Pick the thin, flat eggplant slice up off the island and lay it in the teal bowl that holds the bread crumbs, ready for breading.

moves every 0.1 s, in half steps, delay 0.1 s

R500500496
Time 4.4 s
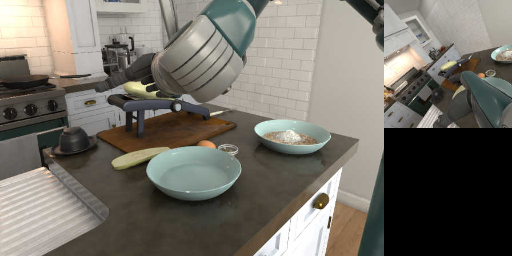C520 R468520369414533540542500591096t515488623i521606624m504606625r487607622l472604602e546467376

Rm500498500
Ri498500500m500481499r500489501l500498501
R501498497i496500500m500456485r500458494l502476507
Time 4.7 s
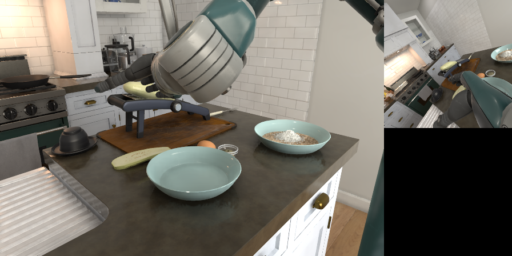C520 R468520369414533539542500591096t515488623i521606624m504606625r487607622l472604602e546467376

Ri495500500m502445462r502437467l506446496
Rm502460457r503450448l507440468
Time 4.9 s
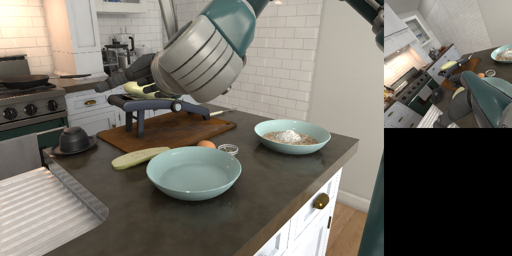C520 R468520369414533539542500591091t515488623i519605624m504583622r487589622l472597606e546467376

Ri498500500m502483470l505463455
Rr501497480l501490465
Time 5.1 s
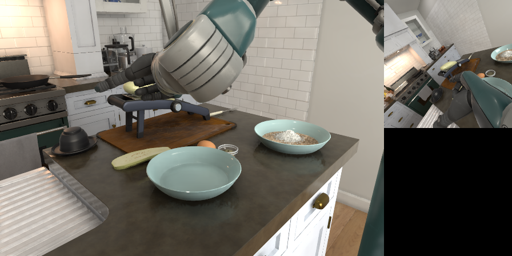C520 R468520369414533539542500591073t515488623i516604624m505547590r489542590l477549597e546467376

Rm500499494l500500486
Rm500500495r500501495l500501494
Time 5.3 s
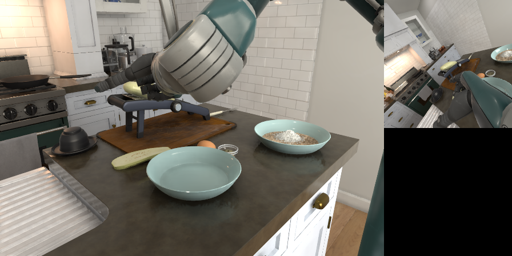C520 R468520369414533539542500591071t515488623i515605624m506543579r490539571l479538566e546467376

R498500497
R493506499498498497500r500500498
